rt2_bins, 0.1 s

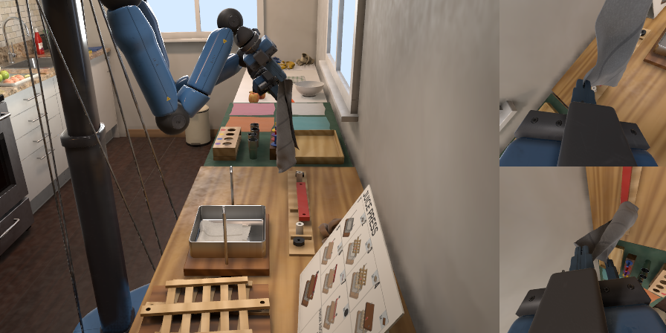R 511 -90 422, 68 4 -73, -73 17 -66, 2. L 554 67 299, 51 -61 -61, -86 -32 -40, 2. Base. Camera 232 -1426 709, 12 91 -40, 99 -14 -3

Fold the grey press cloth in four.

0 128 127 125 126 129 127 254 128 132 132 140 125 127 254 128 128 128
